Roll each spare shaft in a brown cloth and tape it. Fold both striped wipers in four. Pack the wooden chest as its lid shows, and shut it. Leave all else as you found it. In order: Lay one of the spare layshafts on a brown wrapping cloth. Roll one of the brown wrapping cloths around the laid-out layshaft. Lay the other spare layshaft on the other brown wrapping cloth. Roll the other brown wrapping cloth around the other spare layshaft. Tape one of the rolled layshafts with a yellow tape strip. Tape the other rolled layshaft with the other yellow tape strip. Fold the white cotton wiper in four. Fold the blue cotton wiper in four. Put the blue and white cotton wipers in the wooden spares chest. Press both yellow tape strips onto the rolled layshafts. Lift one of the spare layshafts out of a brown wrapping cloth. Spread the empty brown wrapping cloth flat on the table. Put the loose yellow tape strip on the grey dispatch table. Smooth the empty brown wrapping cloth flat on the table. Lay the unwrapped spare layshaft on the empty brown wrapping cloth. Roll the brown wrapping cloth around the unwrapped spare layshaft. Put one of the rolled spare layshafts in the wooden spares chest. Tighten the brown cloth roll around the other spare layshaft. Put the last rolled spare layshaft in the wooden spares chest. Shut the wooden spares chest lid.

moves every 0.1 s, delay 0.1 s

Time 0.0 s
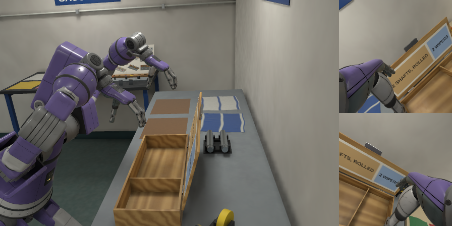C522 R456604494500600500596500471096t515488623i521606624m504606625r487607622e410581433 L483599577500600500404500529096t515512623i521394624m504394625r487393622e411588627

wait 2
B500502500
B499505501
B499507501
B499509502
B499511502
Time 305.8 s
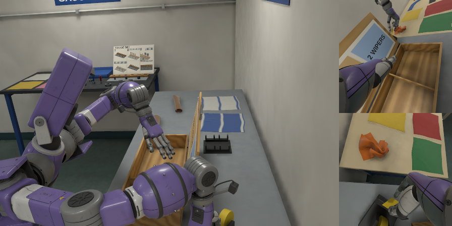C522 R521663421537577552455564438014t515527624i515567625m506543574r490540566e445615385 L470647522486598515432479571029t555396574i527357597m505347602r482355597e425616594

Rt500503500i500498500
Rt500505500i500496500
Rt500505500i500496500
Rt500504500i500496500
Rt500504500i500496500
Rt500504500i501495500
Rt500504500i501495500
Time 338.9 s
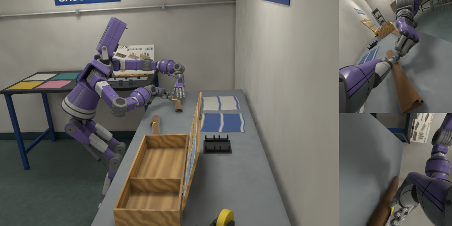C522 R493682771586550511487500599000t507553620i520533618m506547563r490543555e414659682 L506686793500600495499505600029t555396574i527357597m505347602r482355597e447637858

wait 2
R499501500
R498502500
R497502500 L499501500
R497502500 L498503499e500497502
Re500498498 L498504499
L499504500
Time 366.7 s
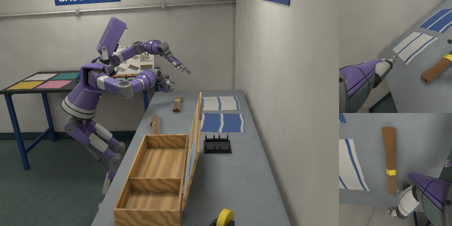C522 R496659777561513578484599497018t515524624i515569626m506543574r490540566e426634683 L502652829491600501402491520029t555396574i527357597m505347602r482355597e429607886

R502498503488489490500
R502499503488489491500
R502498503488489491500
R502499503488489491500
R502499502488489491500
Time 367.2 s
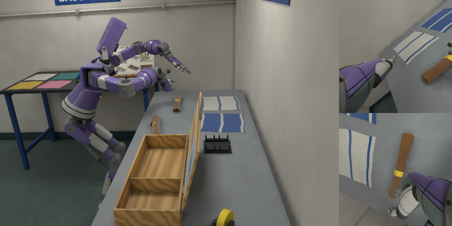C522 R497658779546521586507596473018t515524624i515569626m506543574r490540566e429631686 L502652829491600501402491519029t555396574i527357597m505347602r482355597e429607886

R502499502488489491500
R502500502487489492500
R501501502487489492500
R501500501488488492500
R502500501488488492500
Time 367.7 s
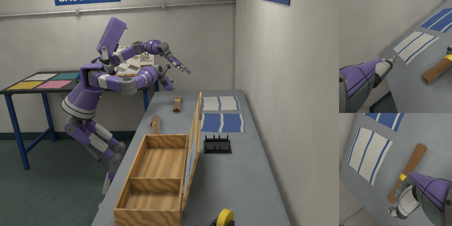C522 R497659780533533588529585457018t515524624i515569626m506543574r490540566e431629688 L503652829491600501402491520029t555396574i527357597m505347602r482355597e429607886

R502501501488489493500
R502501501487489493500
R501500500487489493500
R501501500487489493500e504490505
R501501500488489493500
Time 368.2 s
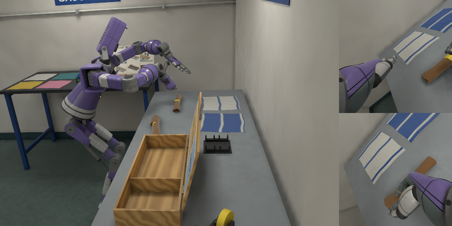C522 R497659780522547586548571449018t515524624i515569626m506543574r490540566e433626690 L502652829491600501402491520029t555396574i527357597m505347602r482355597e429607886

R502501500487488493500
R502502499487489494500
R502501498487489494500
R502501498487489494500
R502501498486488494500
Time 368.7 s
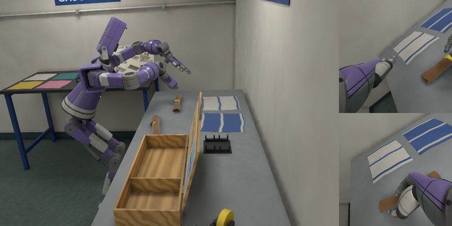C522 R498661779512563577567552447018t515524624i515569626m506543574r490540566e434623693 L502652829491600501402491520029t555396574i527357597m505347602r482355597e429607886

R502501498487489495500
R502502498487489495500
R502502497486489495500
R502501497486489495500
R502501497487489495500
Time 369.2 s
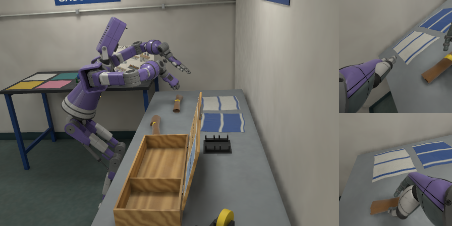C522 R499662778505579561582532452018t515524624i515569626m506543574r490540566e436620695 L502652829491600501402491520029t555396574i527357597m505347602r482355597e429607886

R502501496486489496500
R502500496486489496500
R502500496486489496500
R502501495486490496500
R502500495486490497500
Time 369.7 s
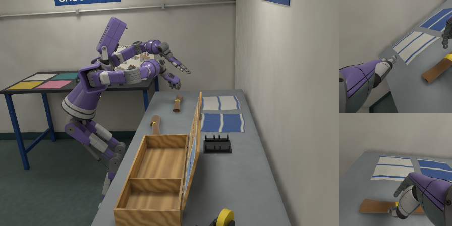C522 R500663775502592539593512466018t515524624i515569626m506543574r490540566e438616699 L502652829491600501402491520029t555396574i527357597m505347602r482355597e429607886

R502500495485490497500e503489508
R503499495485490497500
R503499494486490497500
R503498494486490498500
R502499494485490498500
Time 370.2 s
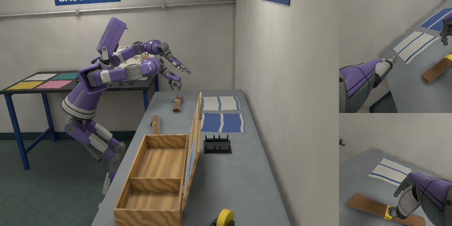C522 R501663771504598517598500479018t515524624i515569626m506543574r490540566e438612701 L502652829491600501402491520029t555396574i527357597m505347602r482355597e429607886

R502498495486491498500
R502499496491494499500
hold
hold
hold
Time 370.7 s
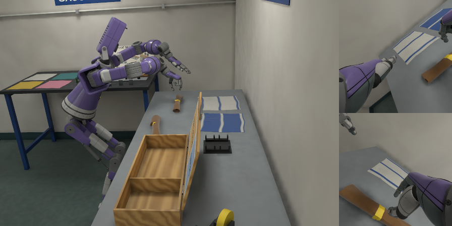C522 R502663768505600500600495493018t515524624i515569626m506543574r490540566e439609703 L502652829491600501402491520029t555396574i527357597m505347602r482355597e429607886

hold
hold
R499500501
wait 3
Rt500499500i500502500m500500501
Rt499492502i500511502m500501512r500499505
Rt499479502i501520502m499510532r499502526
Rt500470499i502529499m498538547r497529551
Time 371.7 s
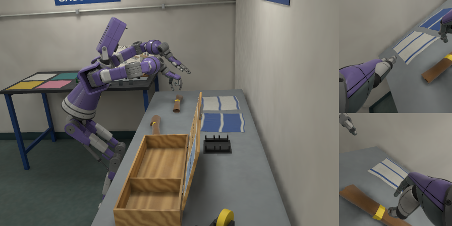C522 R502663769505600500600495492025t515519626i515576627m506543581r490539569e439609703 L502652829491600501402491520029t555396574i527357597m505347602r482355597e429607886

Rt501473497i504522498m497560538r497557549
Rt501482497i504515497m499552519r499558528
Ri504507498m500527503r500541505
Ri502504499m501510499r500516498
Rr500509499
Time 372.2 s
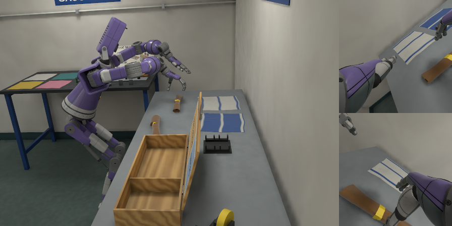C522 R502663769505600500600495492096t515488623i520604625m504603626r488598623e439609703 L502652829491600501402491520029t555396574i527357597m505347602r482355597e429607886

Lt504502501i500501502
Lt519519511i498509510m500506506r500502502
Lt522547530i496522520m500517515r502509509
Lt500575544i495531523m499533520r503519515
Lt457591540i497523515m499535515r504529519
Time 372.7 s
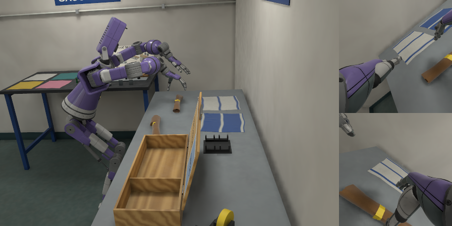C522 R502663769505600500600495492096t515488623i521606624m504606625r488607622e439609703 L502652829491600501402491520038t572413585i525366607m505353609r483358600e429607886

Lt445573523i498518509m500529509r503521513
Lt456539506r502516507
Lt481520497r501511504
Lt489508497
R500501500t500511501i500495501m500495500r500494500 Lt494505498m500501500
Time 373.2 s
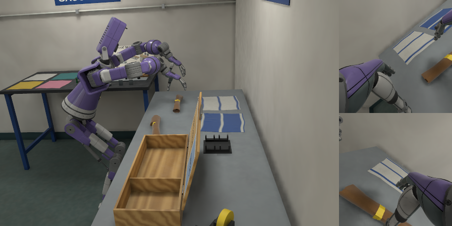C522 R502663769505600500600495492096t515488623i521606624m504606625r488607622e439609703 L502652829491600501402491520096t521509624i521394624m504393625r487391621e429607886

R500503501t500516501i500489501m500489500r500488500
R500506501500501501500t499516501i500488501m500488500
R500509502500501502500t499513500i500488500m500488500r500489500
R501512502500501502500t500507500i500488500m500488500r500489500
R501514502500501502500t500506500i500489500m500488500r500489500
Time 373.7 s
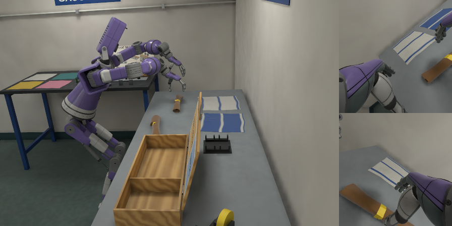C522 R502665769504600500600496492073t515505624i521592626m504593625r488595622e440610704 L502652829491600501402491520096t515512623i521394624m504393625r487393622e429607886

R500515502500501503500t500506500i500499500m500499500r500494500
R500515502t501517499i500495500m500498500r500495500
R500515502501500503500t500501500i500499500
R501515502501501503500t501508499i500491499m500493499
R501515501t500493501i500499500m500497500
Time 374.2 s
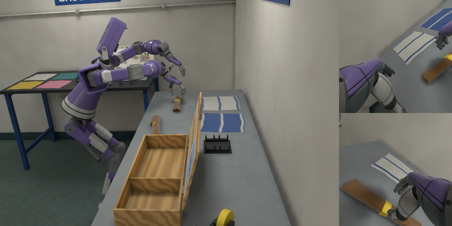C522 R502672770499600500600501490049t515519624i521582626m504585625r488583622e441614706 L502652829491600501402491520096t515512623i521394624m504393625r487393622e429607886

R500516500500501501500
R500515500500500501500
R500515500500500501500
R500514500i500501500
R500514500
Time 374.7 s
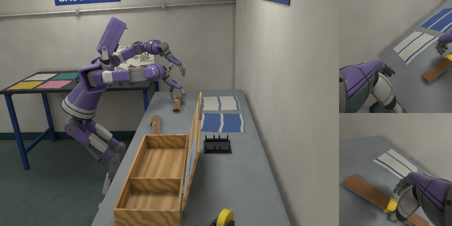C522 R502680770497600500599503489053t515513625i521581626m504582625r488582622e442618707 L502652829491600501402491520096t515512623i521394624m504393625r487393622e429607886

R500511500
R500508500
R500504500
R500502500
hold
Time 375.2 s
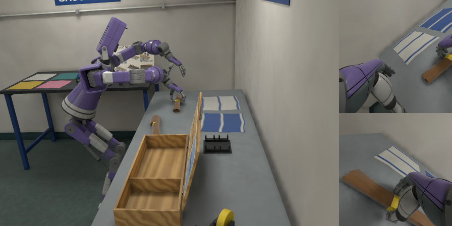C522 R502685770496600500599504489054t515513625i521581626m504582625r488582622e443620707 L502652829491600501402491520096t515512623i521394624m504393625r487393622e429607886

hold
hold
Rt501513500i500490500m500491500
Rt502518500i501493501m499493502
Ri501493501m499493502
Ri500493500m500492500
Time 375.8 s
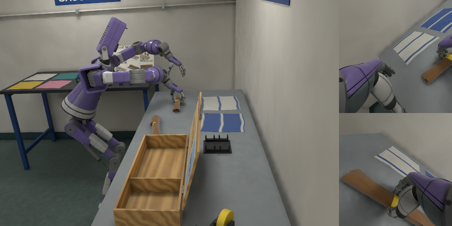C522 R502685770496600500599504489035t517525625i521574626m504575627r488582622e443621708 L502652829491600501402491520096t515512623i521394624m504393625r487393622e429607886

Ri500491499m500490498
Ri499490499m500490498
Ri499490499m500490498
Ri499491499m500491498
hold
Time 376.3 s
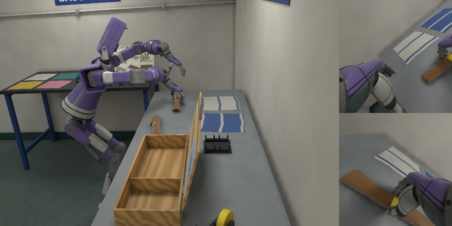C522 R502685770497600500599503489033t517522626i521570627m503570627r488582622e443620707 L503652829491600501402491520096t515512623i521394624m504393625r487393622e429607886

hold
hold
hold
hold
hold
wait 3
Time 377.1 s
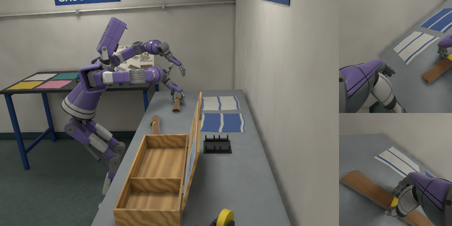C522 R502685770497600500599503489033t517521626i521569627m503569627r488582622e443620707 L503652829491600501402491520096t515512623i521394624m504393625r487393622e429607886

hold
hold
hold
hold
hold
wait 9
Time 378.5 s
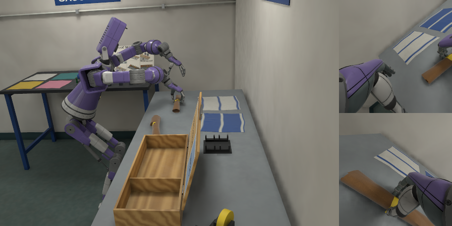C522 R502685770497600500599503489033t517521626i521569627m503569627r488582622e443620707 L503652829491600501402491520096t515512623i521394624m504393625r487393622e429607886

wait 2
R498502500499500498500t498504497i500500498m501500498r500488500
R497502500499500494500t498498497i500506498m501506498r500493500e499499498
R497502500499500490500t498494497i500511498m501511498r500499500
R497502500498500487500t498493498i500511499m501511498
R497502501498500486500t500495500i500505500m500505500
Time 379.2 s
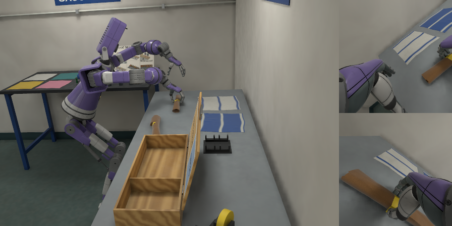C522 R502686770507600499599493490044t515518623i521577625m504577625r488576622e442621706 L502652829491600501402491520096t515512623i521394624m504393625r487393622e429608886

R497503501498500486500t500498501i500500501m500500501
R498502500498500489500
R498502500499500492500
R499501500499500495500i500499500
hold
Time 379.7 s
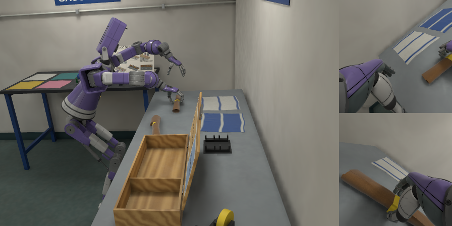C522 R501687770527596497596473490049t514515624i521579625m504579625r488579622e442624705 L502652829491600501402491520096t515512623i521394624m504393625r487393622e429608886

R500500501500500500500
hold
hold
Rt501506500i500493500m500492500
Rt502516500i501494501m499493501
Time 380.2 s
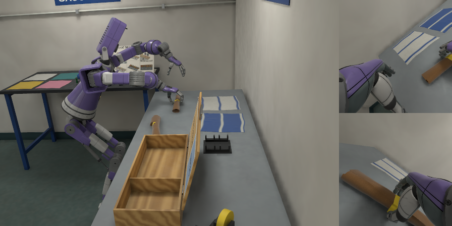C522 R501687770527596497596472490049t514515624i521578625m504579625r488579622e442624705 L502652829491600501402491520096t515512623i521394624m504393625r487393622e429608886

Ri501494501m499493501
Ri500493500m500492500
Ri499491500m500491499
Ri499491499m500490498
Ri499490499m500490498
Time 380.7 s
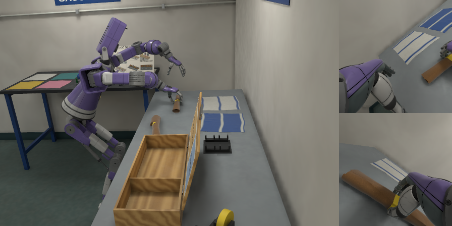C522 R501686770527596497596472490035t515522625i521572627m504571627r488579622e442623705 L502652829491600501402491520096t515512623i521394624m504393625r487393622e429608886

hold
hold
R499501500
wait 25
R499501500500500502500t499504499i500501498m501501498r500493500
R500500500501500504500t499498498i500507497m501507497r500498500
R501499500501500507500t499495498i500510497m501510497r500502500
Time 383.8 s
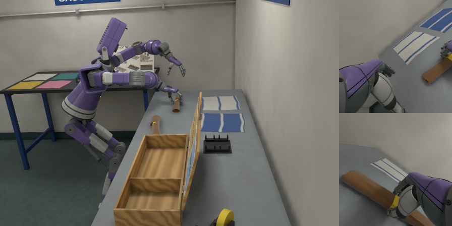C522 R501686770527596497596473490035t515520626i521570627m504570627r488577622e442623705 L503652829491600501402491520096t515512623i521394624m504393625r487393622e429608886

R502498499501500509500t500493498i500509498m500509498
R503498499502500511500t500496500i500504501m500504501
R503497500502500513500i500500501m500500501
R503497500502500513500
R503497500502500513500
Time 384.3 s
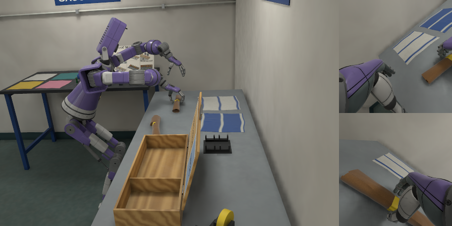C522 R502685770508600499599492490050t515515624i521579625m504579625r488579622e443620707 L502652829491600501402491520096t515512623i521394624m504393625r487393622e429608886

R504497499502500513500m500499500
R504497499502500512500
R503498500502500511500
R502498500502500510500
R501499500501500508500
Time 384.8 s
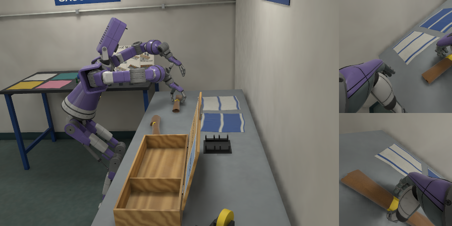C522 R502684770486599502599514490049t515515624i521579625m504578625r488579622e444620710 L502652829491600501402491520096t515512623i521394624m504393625r487393622e429608886

R501499500500500505500
R501499500500500503500
hold
hold
hold
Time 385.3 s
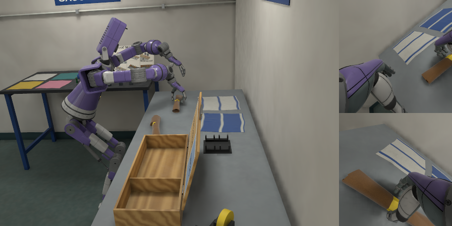C522 R503684770479598502597521490049t515515624i521579625m504578625r488579622e444620711 L502652829491600501402491520096t515512623i521394624m504393625r487393622e429608886

hold
hold
R500500499
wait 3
Rt502512500i500494501m499493501
Rt502516501i501494501m499494502
Rt502516500i501494501m499494501
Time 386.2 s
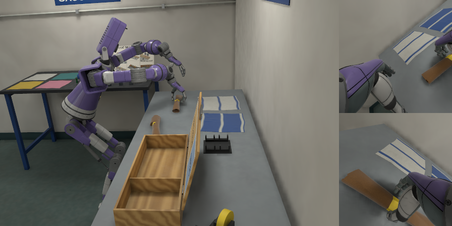C522 R503684770479598502597521490046t515517624i521578625m504577625r488579622e444620711 L502652829491600501402491520096t515512623i521394624m504393625r487393622e429608886

Rt501510500i500494501m500493501
Ri500494501m500492500
Ri500493500m501491499
R500502500i500491499m501490498
Ri499490498m501490498
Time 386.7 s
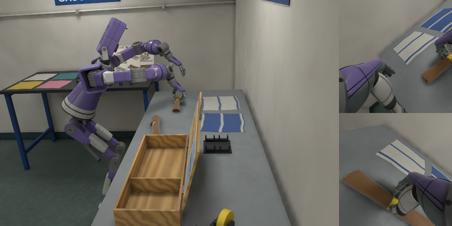C522 R503683770480598502597521490026t516528625i522569627m503569628r488579622e444619711 L502652829491600501402491520096t515512623i521394624m504393625r487393622e429608886

Rm500492498
hold
hold
R498499500500500499500t499502498i500502499m501502498r500488500e499496499
R496494500500500498500t498497498i500508499m501508498r500493500e499492499
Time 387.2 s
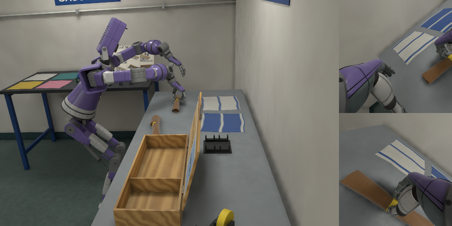C522 R503683770480598502597520490024t516525626i521564626m503565627r488579622e444619711 L502652829491600501402491520096t515512623i521394624m504393625r487393622e429608886

R497487500499501496500t498489497i500516498m501515497r500501499
R498482500499500495500t499487499i500514499m500514499r500508499
R499475499499500493500t500491500i500508500m500508500
R499473498499499492500
R502473493499499493500i500500501m500500501r500501500
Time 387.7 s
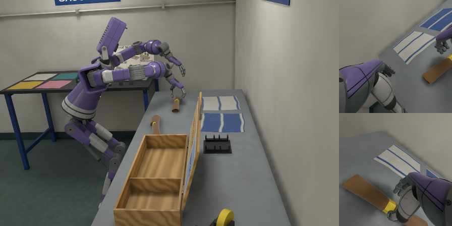C522 R502676770487599501599513489050t514515624i521580625m504580624r488579621e443614709 L502652829491600501402491520096t515512623i521394624m504393625r487393622e429607886

R504475489499498495500
R506477484499498496500
R506481482500498497500
R507485481500498497500
R507489483500498498500
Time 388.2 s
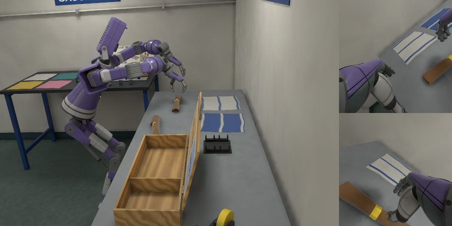C522 R505663763497600500600503493051t515514624i521580625m504580625r488579621e438609701 L502652829491600501402491520096t515512623i521394624m504393625r487393622e429607886

R506493486499499498500
R504495490
R502497494500499499500
hold
R500500500500500500500
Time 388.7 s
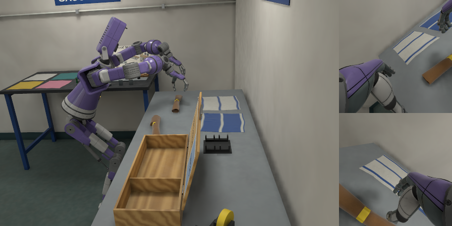C522 R508660758500600500600500494051t515514624i521580625m504580625r488579621e436609699 L502652829491600501402491520096t515512623i521394624m504393625r487393622e429607886

hold
hold
hold
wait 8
B502500500
B510500497
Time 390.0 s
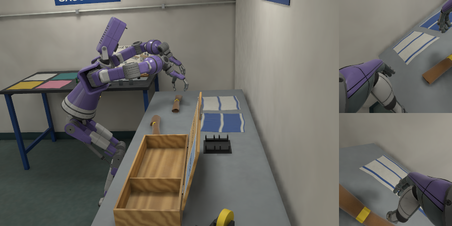C522 R508660758500600500600500494051t515514624i521580625m504580625r488579621e436609699 L503652829492600501402491520096t515512623i521394624m504393625r487393622e429607886

B523500493
B539500489
B551500486
B560500483
B563499482
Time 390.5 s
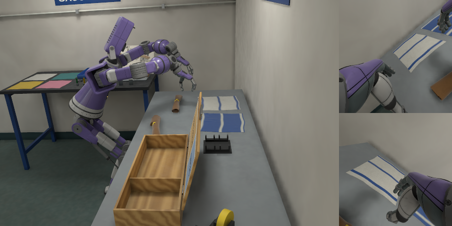C522 R527660751500600500600500490051t515514624i521580625m504580625r488579621e453609695 L524652822492600502403491523096t515512623i521394624m504393625r487393622e454607882

B562499483
B557500484
B548500486
B536500490
B521500494
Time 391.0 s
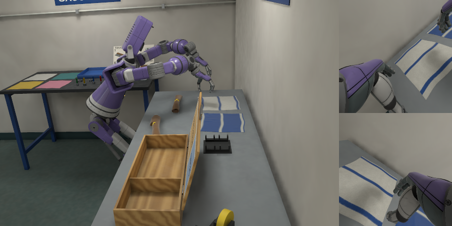C522 R553660741500600500599500485051t515514624i521580625m504580625r488579621e475609689 L554653812491600502405491529096t515512623i521394624m504393625r487393622e486607876

hold
hold
hold
hold
hold
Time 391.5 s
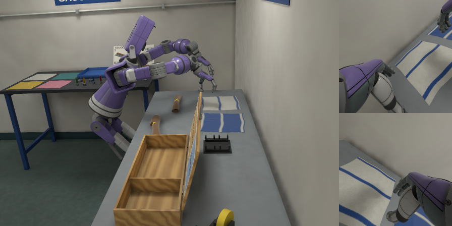C522 R553660740500600500599500485051t515514624i521580625m504580625r488579621e477609689 L555652811492600502405491529096t515512623i521394624m504393625r487393622e488607876

hold
hold
hold
hold
hold
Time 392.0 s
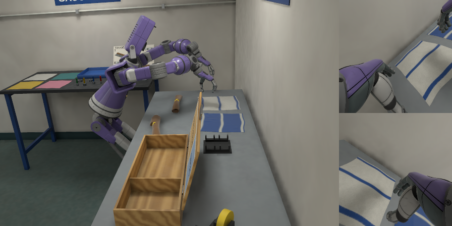C522 R553660740500600500599500485051t515514624i521580625m504580625r488579621e477609689 L555652811492600502405491529096t515512623i521394624m504393625r487393622e488607876

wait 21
R502501500t500503500i500498500m500498500r500498500 L502501498t500492502i500502501m500502500r500502500
R505502500t500508500i500492500m500492500r500495500 L505502495500499500500t500487502i500507501m500508500r500508500
R509504499t500503500i500498500m500499500r500495500 L509504492500498499500t500484501i500511501m500512500r500512500
R512505499500499500500t501512498i500493499m500497499r500495500 L512506489t500488500i500513500m500512500r500512500
R514506499t500502500i500496500m500497500 L515508488500498499500t500490500i500511500m500512500r500512500
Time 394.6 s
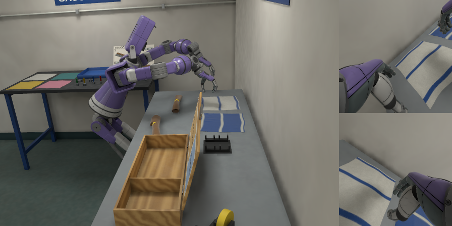C522 R555661740500600500599500485041t515519624i521575626m504575625r488575621e478610690 L557653810492600502404492528084t515500625i521402626m504401625r487401622e490607874

R515507500t500503500i500495500r500496500 L516509486499497498500t499489500i500512500m500512500r500512500
R515508499500499500500t500500501m500496500r500497500 L516510485499497498500t500487500i500512500m500512500r500512500
R515509499t500504500i500497500m500499500 L516512485500497498500t500488500i500512500m500512500r500512500
R515510500t501516497i499491498m500496499 L515513486500497498500t500491500i500512500m500512500r500512500
R514511500500499499500t500501500i500499500m499500500 L515514487500496498500t500500499i500504500m500505500r500506500
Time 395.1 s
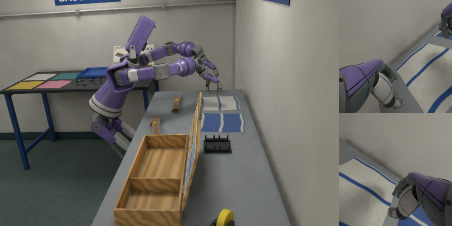C522 R563664740499600500599501486032t515524624i521570625m504571625r488570621e481612694 L566658803494600501403494523047t515483625i521421625m504420625r487420622e495610865

R513512500t501508499i500496499m500496500 L514516487499496498500t500494498i500505499m500502499r500506500
R511514499500499500500t499492502i500505501m500500501 L513517488499496498500t500500499i500502500m500502500r500502500e506505485
R510515500500499500500 L511518489499496497500t500498501i500504500m500505500r500504500
R507516501i500504501 L509518490500496497500t500499501r500502500
R504516501500499499500 L506521491500496498500t500494499i500504499m500501499
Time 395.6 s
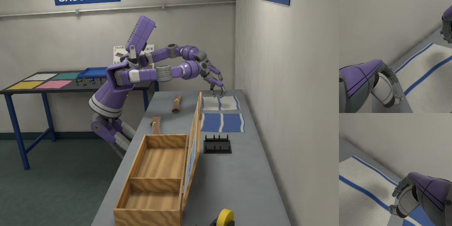C522 R570672740499600500599501488028t515526624i521569625m504569625r488570621e485618698 L574667796498600500401498516034t515478624i521430625m504429625r487429622e500614856

R502517501 L504523493500496498500t501481495i500511497m500505498
R501518501 L502524495499497498500t500498500i500501500m500501500
R500518501 L500525497t501494499i500503500m500503500
R500517501 L500522499t499510503i500494502m500498501
R500514501 L500519499i500496501e501507498
